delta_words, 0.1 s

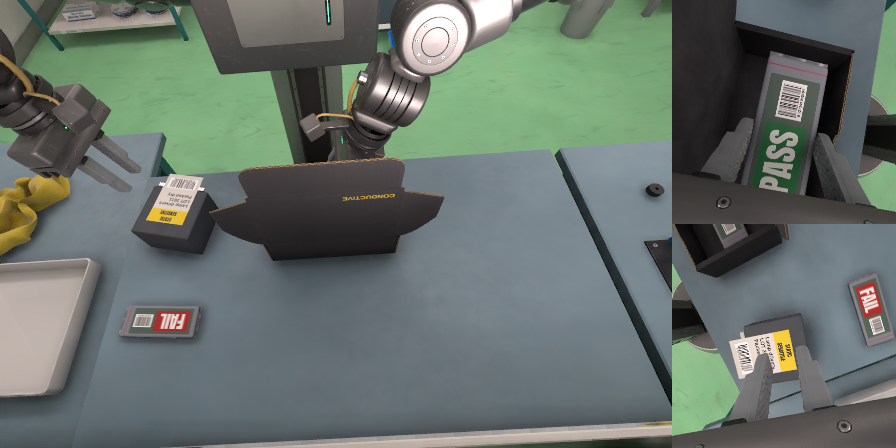R -336 379 298, 21 98 1, -16 4 -99, 24. L -34 476 343, -43 90 -2, -5 0 100, 57. Base. Camera 614, -5 88 48, 100 5 0

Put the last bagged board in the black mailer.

R right 0 L left 17 down 17 near 2 tipaway 0 close 4 B500500500
